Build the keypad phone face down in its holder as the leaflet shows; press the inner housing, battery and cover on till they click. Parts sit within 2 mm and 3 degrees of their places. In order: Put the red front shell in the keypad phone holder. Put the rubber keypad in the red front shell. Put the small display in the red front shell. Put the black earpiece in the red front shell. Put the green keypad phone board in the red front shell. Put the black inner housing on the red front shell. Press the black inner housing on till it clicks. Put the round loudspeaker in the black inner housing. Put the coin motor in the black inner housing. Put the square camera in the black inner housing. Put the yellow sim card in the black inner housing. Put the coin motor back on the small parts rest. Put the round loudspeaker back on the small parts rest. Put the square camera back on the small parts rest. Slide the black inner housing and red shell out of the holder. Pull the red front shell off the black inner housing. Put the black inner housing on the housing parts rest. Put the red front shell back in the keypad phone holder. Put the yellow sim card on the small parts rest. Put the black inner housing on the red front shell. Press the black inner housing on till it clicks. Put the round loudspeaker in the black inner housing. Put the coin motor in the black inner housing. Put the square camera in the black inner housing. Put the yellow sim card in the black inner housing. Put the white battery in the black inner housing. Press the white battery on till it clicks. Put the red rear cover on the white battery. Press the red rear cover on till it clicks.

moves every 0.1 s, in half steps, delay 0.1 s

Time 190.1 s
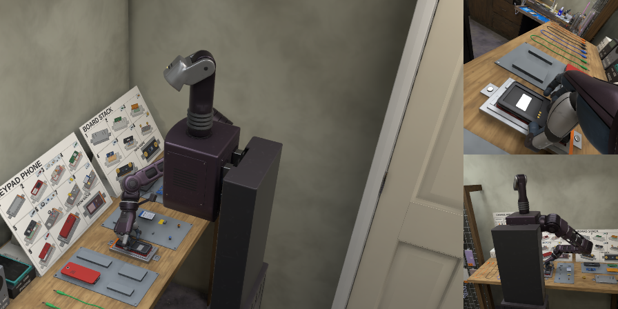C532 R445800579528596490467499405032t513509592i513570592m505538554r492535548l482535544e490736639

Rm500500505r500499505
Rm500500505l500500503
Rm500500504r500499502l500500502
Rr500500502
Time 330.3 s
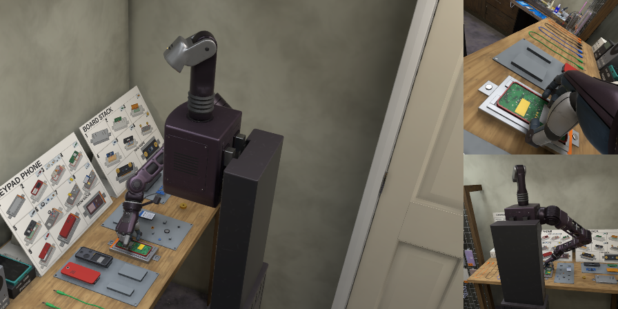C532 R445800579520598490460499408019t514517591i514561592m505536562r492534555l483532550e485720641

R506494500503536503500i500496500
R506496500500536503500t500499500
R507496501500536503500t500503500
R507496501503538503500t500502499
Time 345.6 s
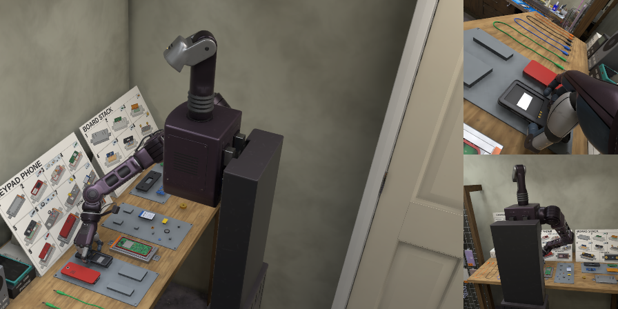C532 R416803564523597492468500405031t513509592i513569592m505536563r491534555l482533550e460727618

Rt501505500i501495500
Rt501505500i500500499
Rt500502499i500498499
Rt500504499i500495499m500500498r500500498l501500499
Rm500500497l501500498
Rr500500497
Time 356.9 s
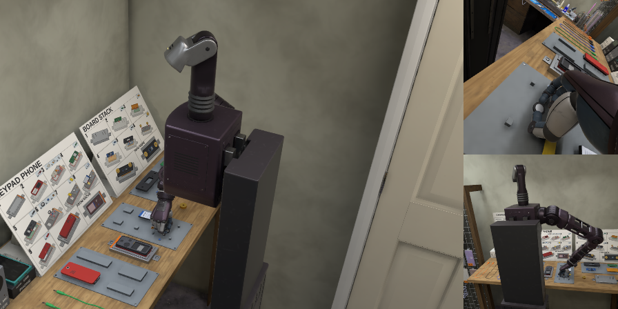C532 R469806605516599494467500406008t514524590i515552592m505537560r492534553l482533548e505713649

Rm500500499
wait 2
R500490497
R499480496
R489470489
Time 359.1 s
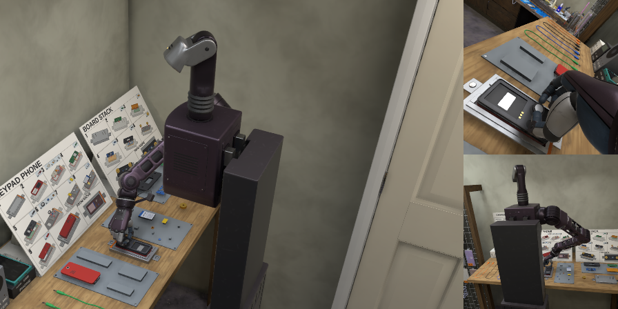C532 R439798579517598494467500406007t515524591i515552592m505537558r492534552l482533547e480720639

hold
R500506497496502501500
R500510497493502501500
R500512497493500501500
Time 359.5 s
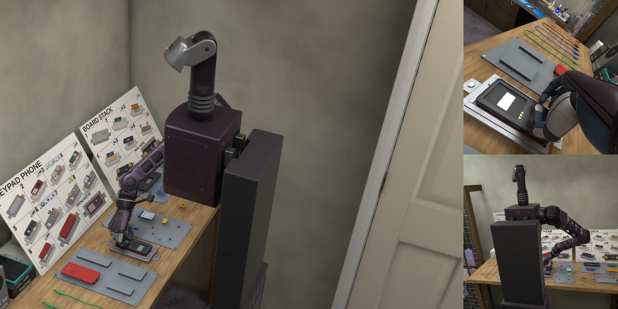C532 R439799579516598491466497406007t515524591i515552592m505537558r492534552l482533547e481721639

R500510497493500501500
hold
hold
hold
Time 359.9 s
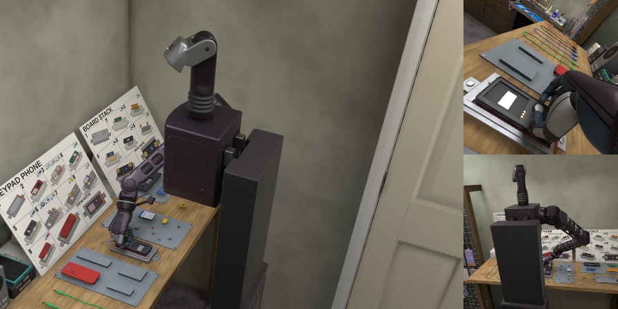C532 R439800578515598488466494406007t515524591i515552592m505537558r492534552l482533547e482722638

R499498499
R499496499
R499498499
R500502497
hold
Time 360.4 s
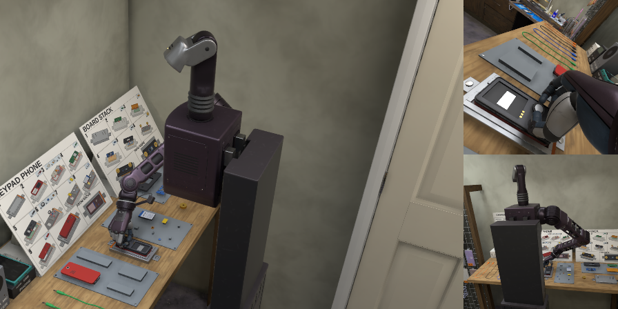C532 R439800578515598488466494406007t515524591i515552592m505537558r492534552l482533547e482722638

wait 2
Rt500501500i500498499
Rt500500501i500499500
Rt500498500i500502500
Rt500495501i500505500
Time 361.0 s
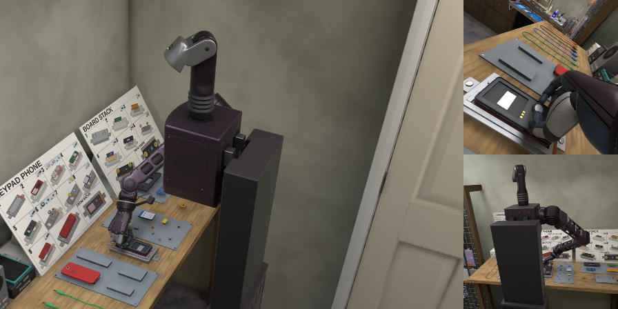C532 R439800578515598488466494406008t514524591i515551592m505537558r492534552l482533547e482722638

Rt500497499i500507499m500500501r500500501l500500501
Rt500500499i499504499m500500502r500500502
Rm500500503l500500501
Rm500500503l500500501
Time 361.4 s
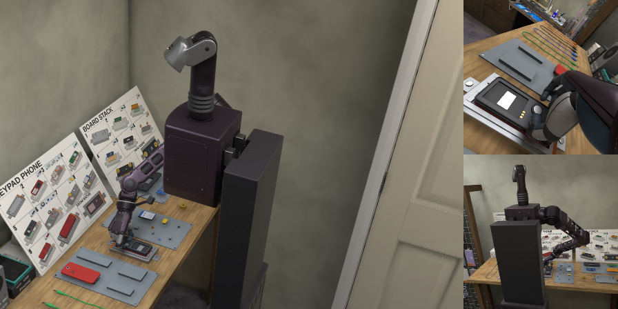C532 R439800578515598488466494406013t514522590i514558591m505536561r492534554l482533548e482722638

Rr500499501l501500502
Rr500499501
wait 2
R506486503t500503499i500497499
R517474511503500500500t501510496i502490496m500500499r500501499l500500499
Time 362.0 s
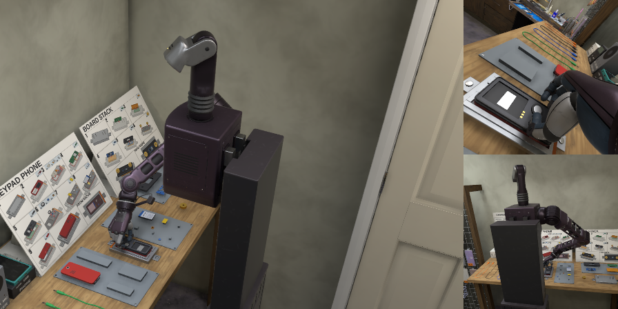C532 R439799579515598488466494406012t514522590i514557591m505536562r492533555l482533550e482722639

R544478530504500499500t500504499i501496499m500501500r499500500l500499500
R569490547504500499500t501511496i502490496m500500498r500500498l500500498
R582500557504498499500t500496502i499504502m500500501r500500501l500500501
R580504556504498499500i499505503l500500501
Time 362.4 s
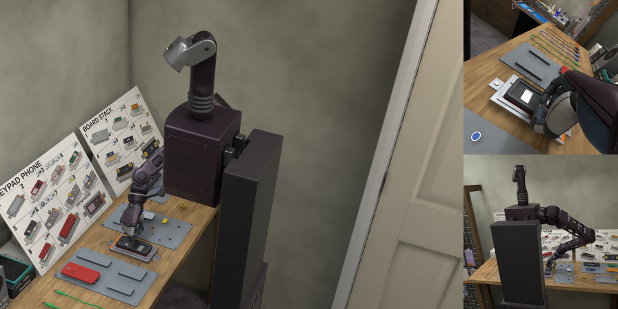C532 R449796586516598491466497406000t515531587i516548588m505537561r492534554l482533549e489717644

R559512540504500499500t499493503
R538520524504500499500e520488509
R517514511
hold
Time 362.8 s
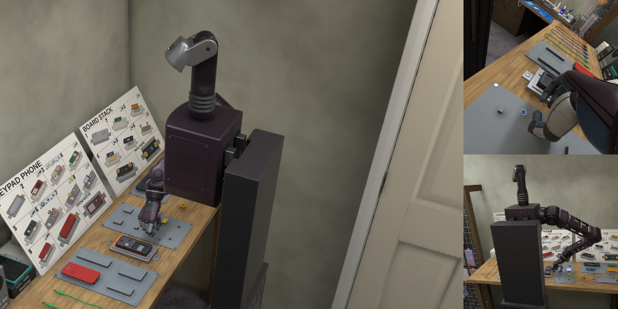C532 R461799595516599494467500406009t514524590i515555592m505537562r492534555l482533550e499712649

R501500499
hold
R501502499
R507510496
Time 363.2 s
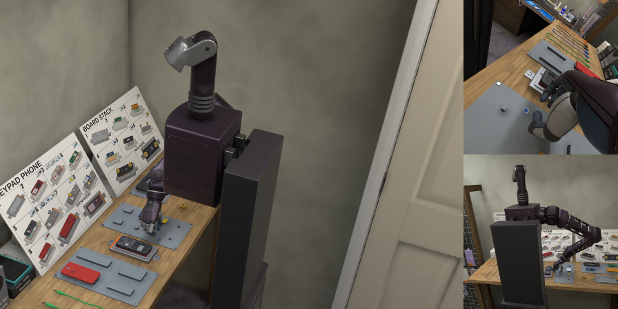C532 R461799595516598494467500406009t514524590i515555592m505537562r492534555l482533550e499712649

R514518492
R514524492
R509526494
R503522497
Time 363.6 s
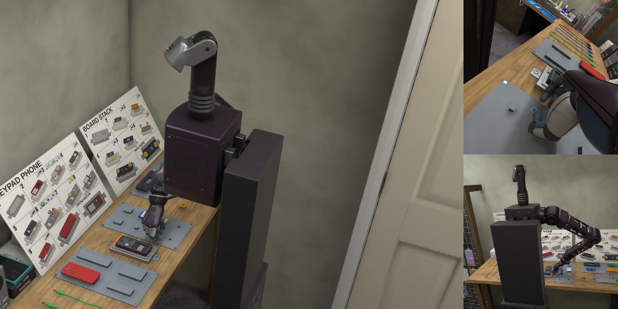C532 R464804594516598494467500406009t514524590i515555592m505537562r492534555l482533550e499715647

R501514499
R500506497
hold
R499500499
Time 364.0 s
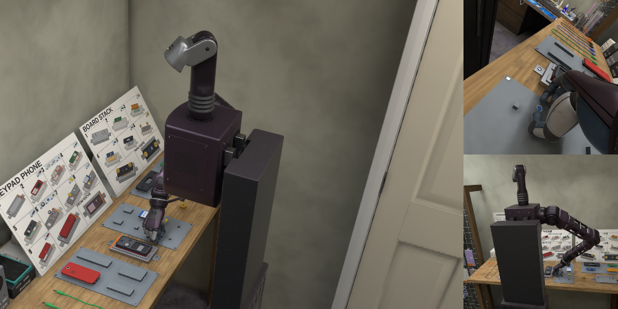C532 R464806594516598494467500406009t514524590i515555592m505537562r492534555l482533550e499716646

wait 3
R500498497
hold
R499500499
R499502499
hold
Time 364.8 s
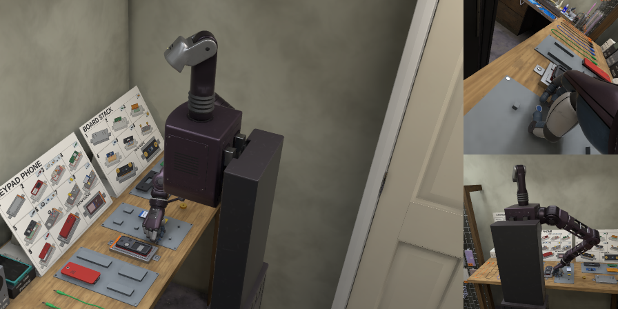C532 R464806594516598494467500406009t514524590i515555592m505537562r492534555l482533550e499716646

hold
hold
Rt500505500i500495500
hold
Ri500495500
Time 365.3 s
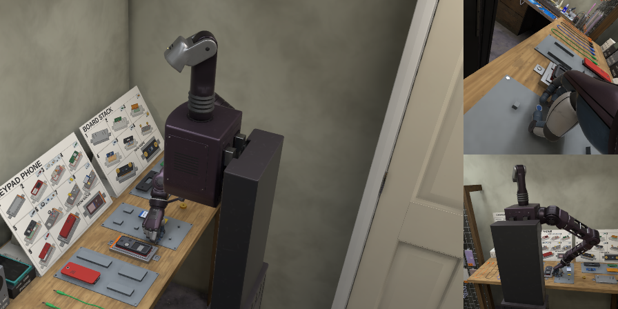C532 R464806594516598494467500406004t514528590i515551592m505537562r492534555l482533550e499716646

Ri501495500
Ri501495500
Rt501502500i501494499
Rt500500499i500498498
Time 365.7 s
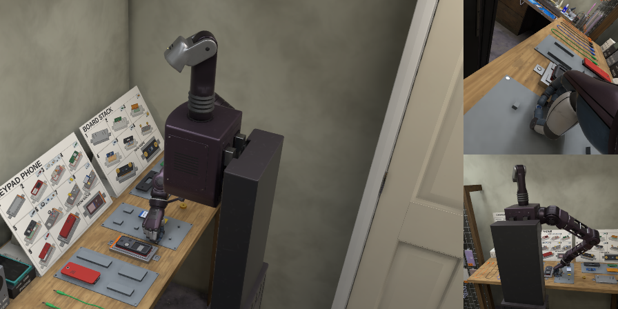C532 R464806594516598494467500406000t514529591i516547593m505537562r492534555l482533550e499716646

Rm500500498r500500498l500500498
Rt500501499
Rt500503499i500498500m500500497r500500498
R500502497r500501498l500501498
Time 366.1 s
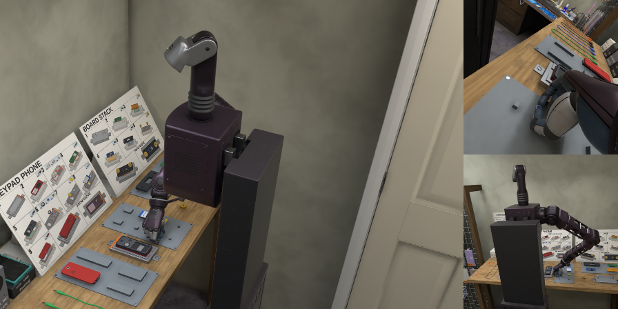C532 R464806594516598494467500406001t514528590i516547591m505537560r492534554l482533548e499716646

hold
Rm500500499
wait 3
R500492497
R500484497
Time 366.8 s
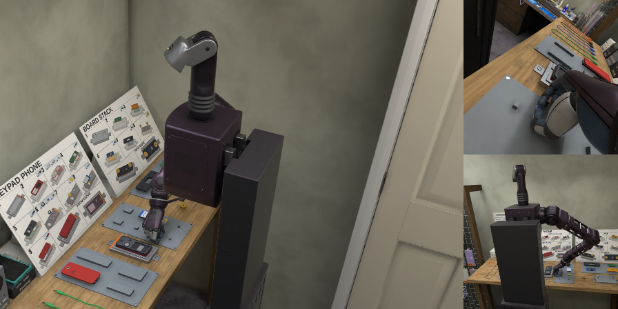C532 R464806594516598494467500406001t514528590i516546592m505537558r492535552l482534547e499716646

R493474496t501502499
R484468493
R472470486
R461476480
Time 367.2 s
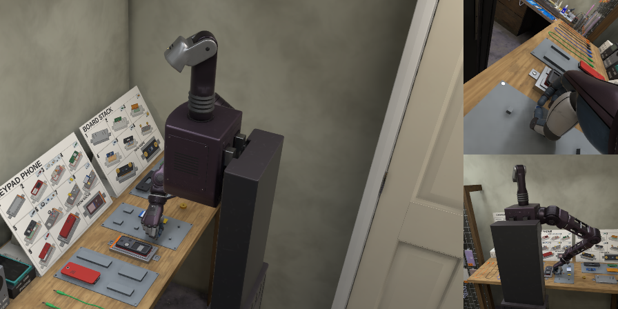C532 R462801593516599494467500406000t515529590i515547592m505537558r492535552l482534547e498714648

R453484478
R451490478
R451492478
R452492477
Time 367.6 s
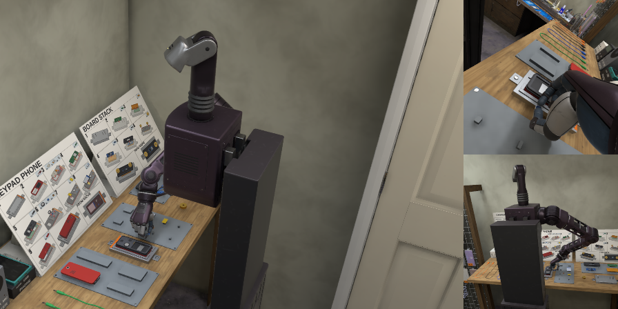C532 R453798589517598494467500406000t515529590i515547592m505537558r492535552l482534547e493715646

R452494477
R455496480
R468502484
R480506489
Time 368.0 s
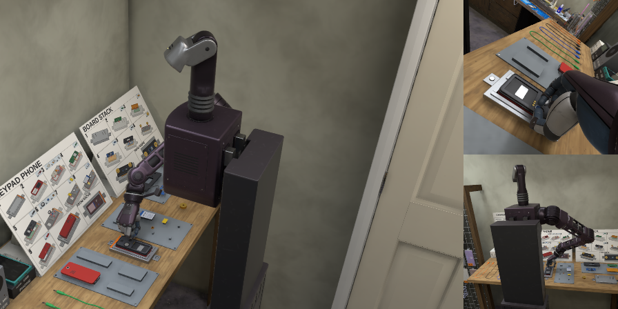C532 R443796585517598494467500406000t515529590i515547592m505537558r492535552l482534547e486718643

hold
hold
hold
R499506499494500500500
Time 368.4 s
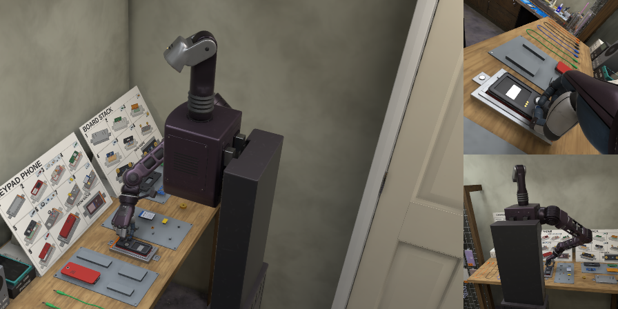C532 R441797584516598494467500406000t515529590i515547592m505537558r492535552l482534547e484719642

R499512499489502500500
R499512499487502498500
R499510499490500499500
hold
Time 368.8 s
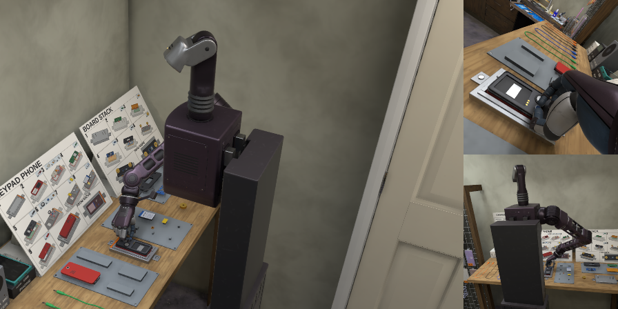C532 R440799584517598487466493406000t515529590i515547592m505537558r492535552l482534547e485722640

R501502499
hold
hold
R501498499
R501496499
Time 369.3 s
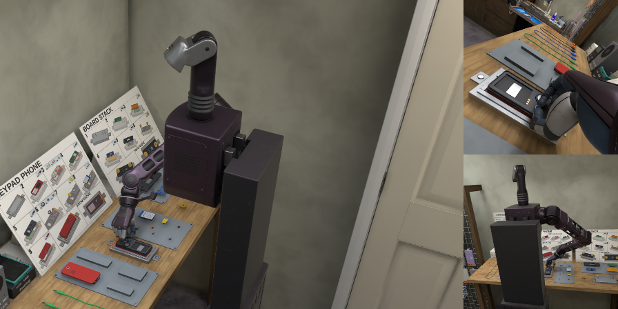C532 R440800584517597486466492406000t515529590i515547592m505537558r492535552l482534547e485722640

Rt500502499i501497498
R499502499
hold
hold
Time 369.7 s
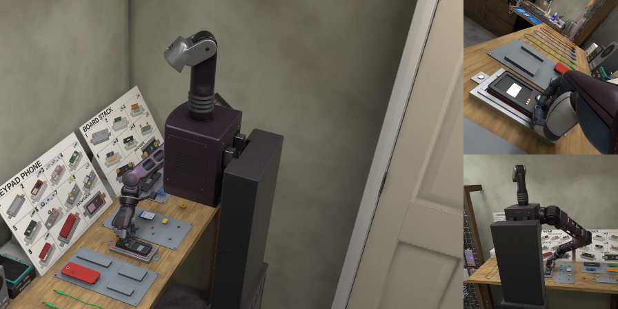C532 R440800584517597486466492406000t515528590i516546592m505537558r492535552l482534547e485722640

hold
R500498497
R500496497
R500498497
hold
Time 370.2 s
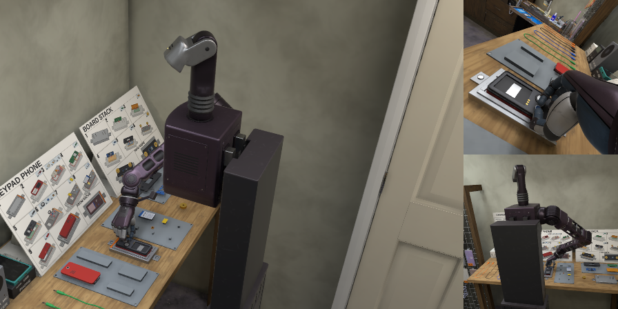C532 R440799584517597486466492406000t515528590i516546592m505537558r492535552l482534547e485722640

R501502499
hold
hold
hold
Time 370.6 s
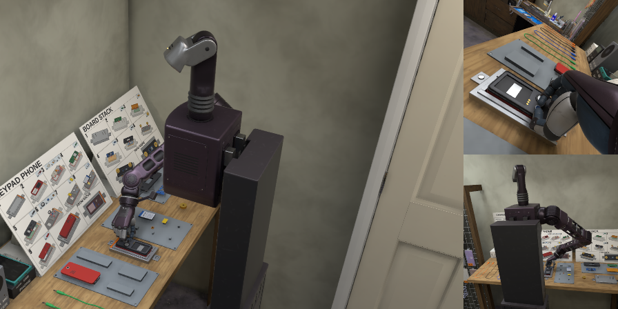C532 R440800584517597486466492406000t515528590i516546592m505537558r492535552l482534547e485722640

Rt500501500i500499500
Rt500501500i500499500
Rt500498500i500502500
Rt500495500i500505500
Rt500496500i499506500
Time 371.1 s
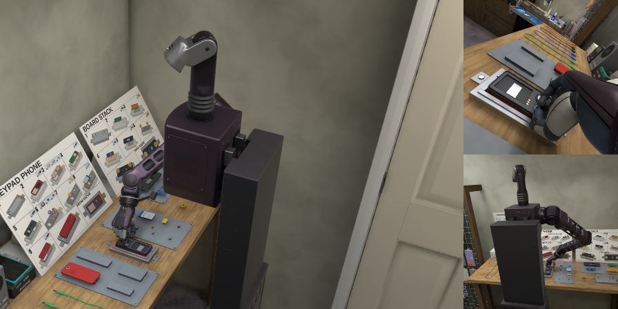C532 R440800584517597486466492406003t515527590i516548592m505537558r492535552l482534547e485722640

Rt500499500m500500502r500500502l500500501
Rm500500503
Rt500501500m500500503l500500501
Rr500500501l500500501
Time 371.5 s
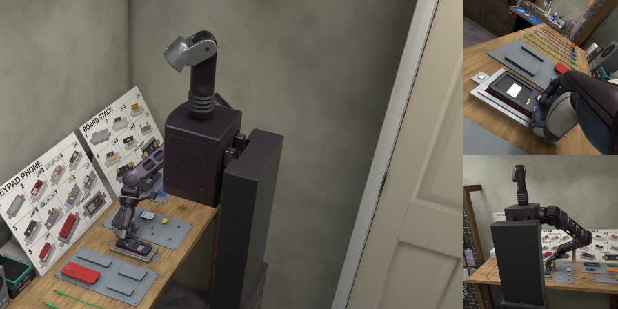C532 R440800584517597486466492406006t515526590i515553592m505537562r492535554l482534549e485722640

Rm500500501
Rr500499501
Rr500499501l501499502
hold
R500494500t500499500i500502499l500500501
R501482501e498484513
R508478517501502499500
R521486538504502499500
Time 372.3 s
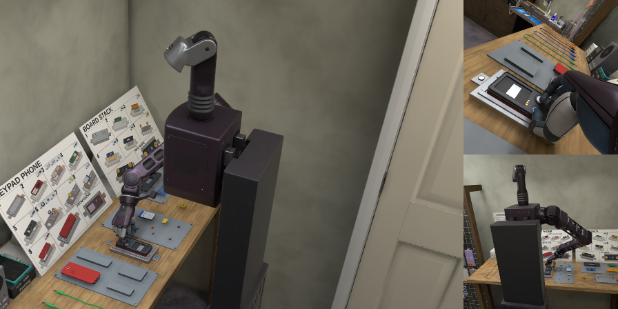C532 R441797585517597486466492406008t514525590i515554591m505537562r492534555l482533550e485719642

R529494558506502497500l501499500
R536498571507504496500
R538502575507504496500
R535504572507504496500
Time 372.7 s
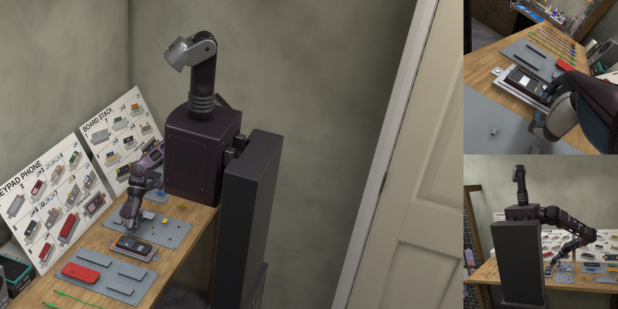C532 R447796598519598490464497407008t514525590i515554591m505537562r492534555l482533550e493714647

R526510555507502496500
R518516535504502496500
R510516518
R503508506
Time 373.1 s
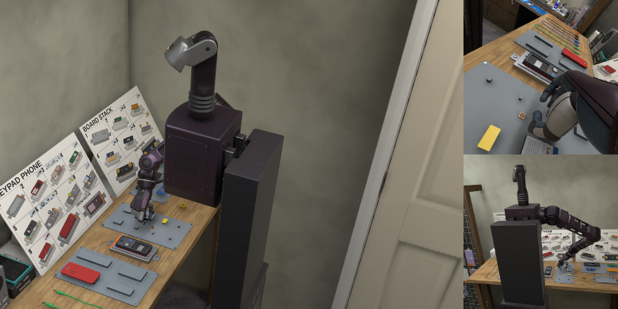C532 R453798609521597493462501408008t514525590i515554591m505537562r492534555l482532550e497712649

hold
hold
R509508494501498501500
R516518490501496501500
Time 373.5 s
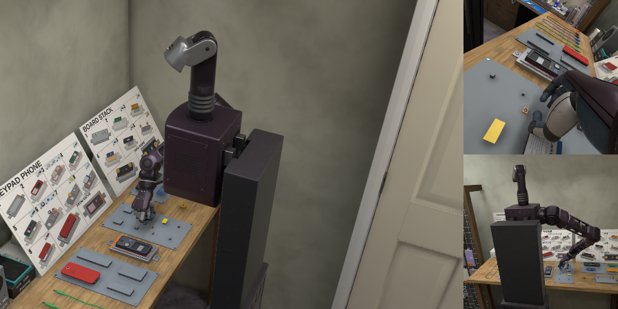C532 R453799610521597493462501408008t514525590i515554591m505537562r492534555l482532550e497713648

R514524492500496500500
R509526494501496499500
R503522497
R501514499
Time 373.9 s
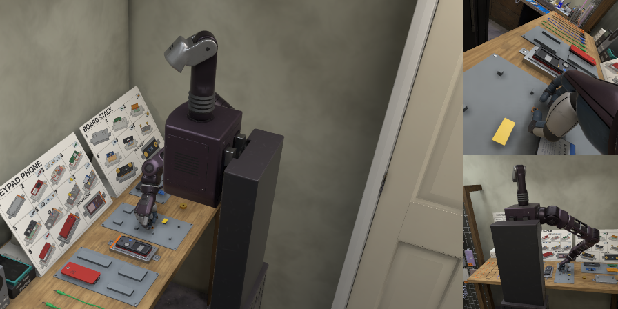C532 R456804609522597494464502407008t514525590i515554591m505537562r492534555l482532550e497715647

R500508497
R500502497
hold
hold
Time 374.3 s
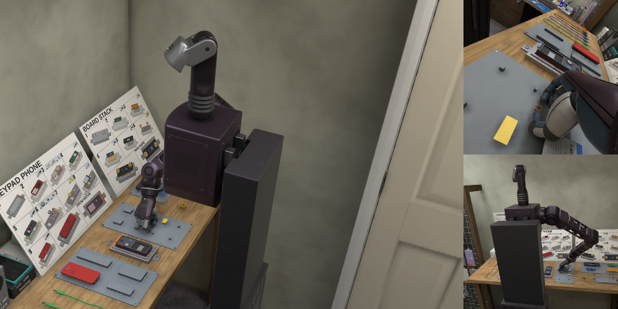C532 R456806609522597494465502406008t514525590i515554591m505537562r492534555l482532550e496717646

Rt500505500i500496500
hold
Ri500496500
Ri500496500
Ri500496500
